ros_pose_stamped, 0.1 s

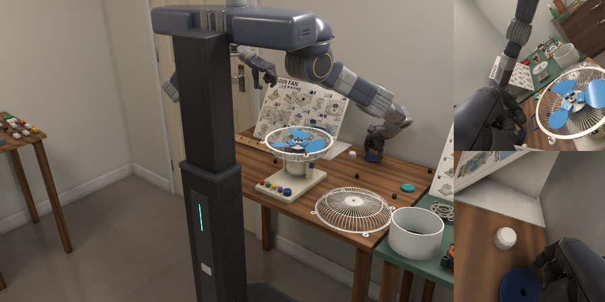R 626 -173 17, 0 0 -100, 48 88 0, 40, tips 15 8 124, 15 83 125, 6 43 70, -10 40 63, -21 39 57. L 362 165 316, 1 -29 -96, -4 96 -29, 25, tips 16 -19 107, 16 -75 108, 7 -43 74, -10 -40 66, -21 -39 59. Base. Camera -843 -822 811, 63 64 -44, 69 -72 -6
right_pose: {position: {x: 0.6262, y: -0.1727, z: 0.0173}, orientation: {x: -0.246, y: -0.969, z: -0.002, w: 0.000}}
right_gripper: {position: 0.0397}
right_thumb: {thumb_x: 0.0149, thumb_y: 0.0084, thumb_z: 0.1240}
right_index: {index_x: 0.0148, index_y: 0.0829, index_z: 0.1251}
right_middle: {middle_x: 0.0063, middle_y: 0.0434, middle_z: 0.0703}
right_ring: {ring_x: -0.0096, ring_y: 0.0405, ring_z: 0.0628}
right_little: {little_x: -0.0212, little_y: 0.0391, little_z: 0.0570}
left_pose: {position: {x: 0.3616, y: 0.1646, z: 0.3159}, orientation: {x: -0.019, y: 0.989, z: -0.148, w: 0.000}}
left_gripper: {position: 0.0251}
left_thumb: {thumb_x: 0.0162, thumb_y: -0.0188, thumb_z: 0.1070}
left_index: {index_x: 0.0163, index_y: -0.0745, index_z: 0.1080}
left_middle: {middle_x: 0.0066, middle_y: -0.0433, middle_z: 0.0741}
left_ring: {ring_x: -0.0098, ring_y: -0.0402, ring_z: 0.0660}
left_little: {little_x: -0.0210, little_y: -0.0394, little_z: 0.0594}
base: {forward: 0.0000, left: 0.0000, turn_left: 0.000}

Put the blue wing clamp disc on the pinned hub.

right_pose: {position: {x: 0.6246, y: -0.1664, z: 0.0328}, orientation: {x: -0.244, y: -0.970, z: -0.003, w: -0.002}}
right_gripper: {position: 0.0247}
right_thumb: {thumb_x: 0.0150, thumb_y: 0.0122, thumb_z: 0.1240}
right_index: {index_x: 0.0150, index_y: 0.0794, index_z: 0.1250}
right_middle: {middle_x: 0.0063, middle_y: 0.0434, middle_z: 0.0702}
right_ring: {ring_x: -0.0097, ring_y: 0.0406, ring_z: 0.0633}
right_little: {little_x: -0.0210, little_y: 0.0391, little_z: 0.0569}
left_pose: {position: {x: 0.3612, y: 0.1642, z: 0.3162}, orientation: {x: -0.019, y: 0.989, z: -0.148, w: 0.000}}
left_gripper: {position: 0.0254}
left_thumb: {thumb_x: 0.0164, thumb_y: -0.0183, thumb_z: 0.1070}
left_index: {index_x: 0.0168, index_y: -0.0739, index_z: 0.1077}
left_middle: {middle_x: 0.0067, middle_y: -0.0435, middle_z: 0.0734}
left_ring: {ring_x: -0.0099, ring_y: -0.0402, ring_z: 0.0658}
left_little: {little_x: -0.0216, little_y: -0.0396, little_z: 0.0588}
